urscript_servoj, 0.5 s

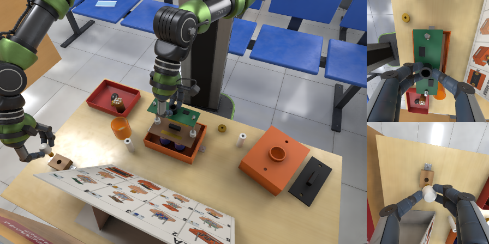R joints 9 39 31 16 -35 155, 706 -307 118, -6 0 -100, -99 -10 6, 18, tips 0 -17 144, 12 18 146, -12 18 146. L joints -26 6 92 -9 -65 -165, 513 30 182, -9 3 -100, 97 -20 -10, 13, tips 0 15 143, 12 -17 146, -12 -15 145. Torso joints 805. Base. Camera 888 181 693, -54 -17 -82, -28 96 -2
servoj([0.1624, 0.6768, 0.5461, 0.2790, -0.6154, 2.7068]) # right
rq_move(219) # right
set_thumb([0.000, -0.017, 0.144]) # right
set_index([0.012, 0.018, 0.146]) # right
set_middle([-0.012, 0.018, 0.146]) # right
servoj([-0.4478, 0.1106, 1.6092, -0.1613, -1.1350, -2.8815]) # left
rq_move(228) # left
set_thumb([0.000, 0.015, 0.143]) # left
set_index([0.012, -0.017, 0.146]) # left
set_middle([-0.012, -0.015, 0.145]) # left
set_torso([0.805])
set_base([0.000, 0.000, 0.0000])

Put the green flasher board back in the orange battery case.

servoj([0.1624, 0.6760, 0.5476, 0.2788, -0.6161, 2.7071]) # right
rq_move(249) # right
set_thumb([0.000, 0.004, 0.135]) # right
set_index([0.012, -0.001, 0.139]) # right
set_middle([-0.012, -0.003, 0.137]) # right
servoj([-0.4479, 0.1186, 1.4105, -0.1809, -0.9464, -2.8437]) # left
rq_move(255) # left
set_thumb([0.000, -0.006, 0.134]) # left
set_index([0.012, 0.005, 0.136]) # left
set_middle([-0.012, 0.005, 0.136]) # left
set_base([0.000, 0.000, 0.0001])
